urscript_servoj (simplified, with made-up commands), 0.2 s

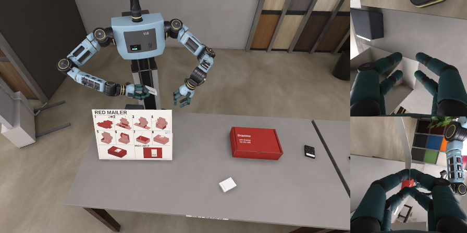R joints 47 61 -73 118 132 -33 -84, 386 -24 189, 3 95 -32, -11 33 94, 0, tips 19 -3 130, 19 7 131, -19 6 130, -19 -3 131. L joints 56 40 -48 87 88 -93 -62, 512 147 186, -8 -46 -88, 14 87 -47, 22, tips 19 19 131, 19 -18 131, -19 -19 131, -19 19 131. Torso joints 786. Base. Camera 1297 -50 986, -64 14 -75, 23 97 -1
right: servoj([0.8154, 1.0676, -1.2698, 2.0566, 2.2958, -0.5732, -1.4737])
right: rq_move(255)
right: set_thumb([0.019, -0.003, 0.130])
right: set_index([0.019, 0.007, 0.131])
right: set_middle([-0.019, 0.006, 0.130])
right: set_ring([-0.019, -0.003, 0.131])
left: servoj([0.9766, 0.6914, -0.8403, 1.5103, 1.5343, -1.6168, -1.0803])
left: rq_move(206)
left: set_thumb([0.019, 0.019, 0.131])
left: set_index([0.019, -0.018, 0.131])
left: set_middle([-0.019, -0.019, 0.131])
left: set_ring([-0.019, 0.019, 0.131])
set_torso([0.786])
set_base([0.000, 0.000, 0.0000])

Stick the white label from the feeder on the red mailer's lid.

right: set_thumb([0.019, 0.023, 0.112])
right: set_index([0.019, -0.032, 0.098])
right: set_middle([-0.019, -0.031, 0.100])
right: set_ring([-0.019, 0.035, 0.097])
left: set_index([0.019, -0.019, 0.131])
set_base([0.023, 0.052, -0.0119])
